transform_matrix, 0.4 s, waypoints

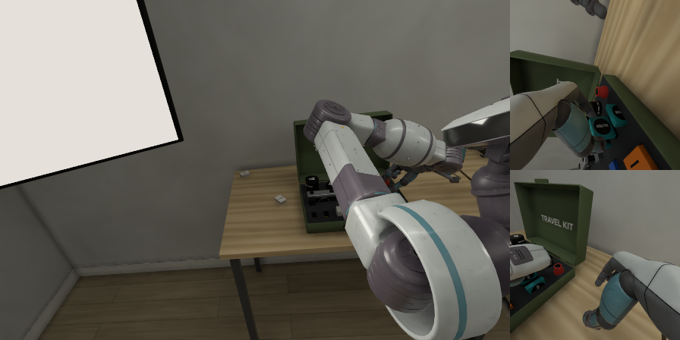R 655 -330 926, -4 44 -90, 99 13 1, 40, tips 22 16 153, 21 99 155, 9 54 93. L 649 -99 903, 13 69 -71, -98 18 0, 29, tips 23 -24 153, 22 -90 154, 9 -56 78. Base. Camera -223 477 1601, 86 -6 -51, -15 -98 -14
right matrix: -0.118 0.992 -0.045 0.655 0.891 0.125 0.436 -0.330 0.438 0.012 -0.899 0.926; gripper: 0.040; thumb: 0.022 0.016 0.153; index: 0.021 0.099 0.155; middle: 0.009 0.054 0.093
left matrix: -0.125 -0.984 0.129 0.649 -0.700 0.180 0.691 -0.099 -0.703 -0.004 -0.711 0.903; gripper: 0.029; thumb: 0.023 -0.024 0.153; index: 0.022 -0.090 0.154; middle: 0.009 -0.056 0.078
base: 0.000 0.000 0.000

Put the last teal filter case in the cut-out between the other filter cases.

right matrix: -0.118 0.992 -0.045 0.656 0.890 0.125 0.438 -0.330 0.441 0.012 -0.898 0.926; index: 0.021 0.100 0.155; middle: 0.009 0.054 0.092
left matrix: -0.125 -0.984 0.130 0.649 -0.700 0.181 0.690 -0.099 -0.703 -0.005 -0.712 0.884; gripper: 0.014; thumb: 0.024 -0.043 0.150; index: 0.024 -0.072 0.151
